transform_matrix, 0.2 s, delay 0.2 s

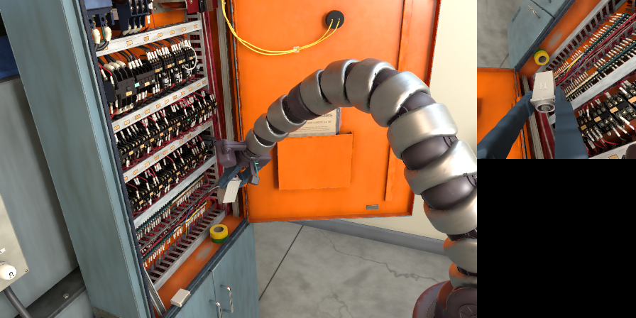R 733 -305 246, 64 -16 -75, 53 80 28, 46. Camera 157 630 833, 44 -79 -42, -89 -45 -7
matrix: -0.555 0.528 0.643 0.733 0.578 0.801 -0.158 -0.305 -0.598 0.284 -0.750 0.246; gripper: 0.046

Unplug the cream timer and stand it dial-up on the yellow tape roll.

matrix: -0.747 0.402 0.530 0.771 0.384 0.911 -0.149 -0.305 -0.543 0.092 -0.835 0.165; gripper: 0.036
